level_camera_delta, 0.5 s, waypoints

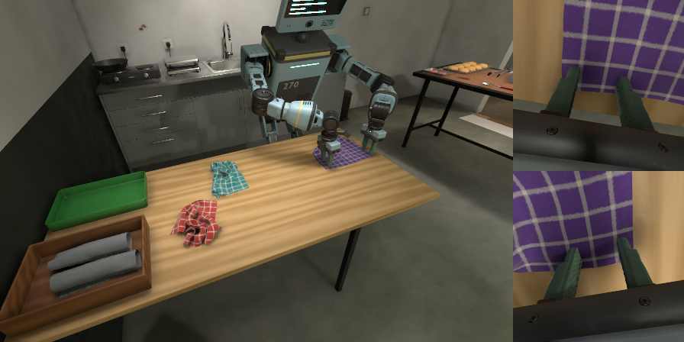R 308 661 971, 4 100 1, 36 0 -93, 42. L 535 663 1063, -6 100 -1, -36 -1 93, 42. Base. Camera 681, -2 59 81, 100 4 0

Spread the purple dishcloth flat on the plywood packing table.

R500506500500500499500 L500505500501500499500 B500500500
